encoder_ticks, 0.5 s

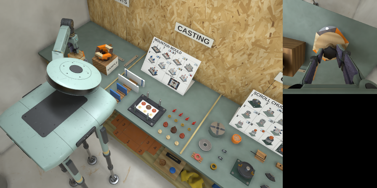R joints -97 109 80 63 77 107 -167, 497 543 154, 0 0 -100, -29 96 0, 39. Torso joints 605. Base. Camera -213 -611 1318, 49 33 -81, 61 -79 5
944,3289,2960,2764,2921,3265,153,39,605,0,0,2048

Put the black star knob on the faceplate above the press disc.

942,3279,2961,2773,2927,3257,197,30,605,0,0,2048
